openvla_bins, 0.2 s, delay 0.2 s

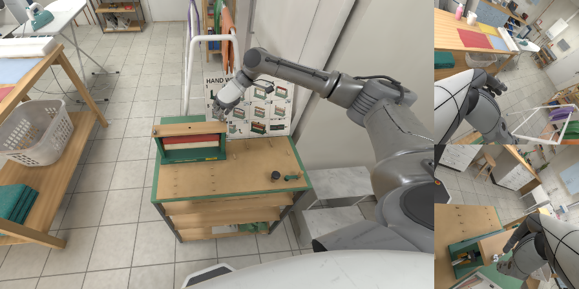R 25 -120 761, -18 41 89, -79 48 -38, 8, tips 16 33 135, 17 68 135, 7 47 80, -11 43 72. L -385 -220 311, 48 -38 79, 86 4 -50, 104, tips 9 10 133, 25 -112 135, 6 -113 135, -11 -113 131. Base. Head -17 52. Camera 754, 0 -62 -79

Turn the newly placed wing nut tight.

127 132 134 118 164 162 19 128 128 128 128 128 128 128 128 128 128 128 128 128 128 128 128 128 128 255 128 128 128 128 128 128 128 128 128 128 128 128 128 128 128 128 128
